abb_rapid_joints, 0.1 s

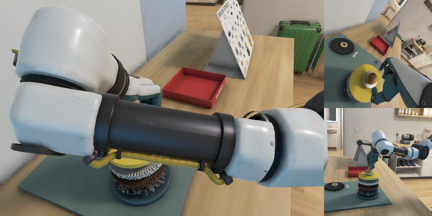R joints 54 2 52 -37 -114 98, 563 -352 977, 0 -1 -100, -38 -93 1, 36, tips 15 11 112, 15 82 113, 6 43 74, -10 40 66, -22 40 59. Torso joints 379. Base. Camera 484 -57 1250, 6 -78 -62, -100 -2 -6
MoveAbsJ [53.5,1.8,51.6,-37.2,-113.7,98.2], vmax, fine, tool0;
g_MoveTo 36.5;
Set_thumb [14.9,11.5,112.2];
Set_index [15.0,82.4,113.4];
Set_middle [6.3,43.5,74.0];
Set_ring [-9.7,40.5,65.8];
Set_little [-21.5,39.5,59.4];
Set_torso [378.7];
Set_base [0.0,0.0,0.0];

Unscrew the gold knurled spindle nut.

MoveAbsJ [56.1,2.0,47.1,-36.1,-113.3,100.8], vmax, fine, tool0;
Set_thumb [14.5,11.0,112.4];
Set_index [15.0,82.2,113.3];
Set_middle [6.3,43.3,73.6];
Set_ring [-9.8,40.5,65.6];
Set_little [-21.4,39.5,59.5];
Set_base [0.2,-0.1,0.0];
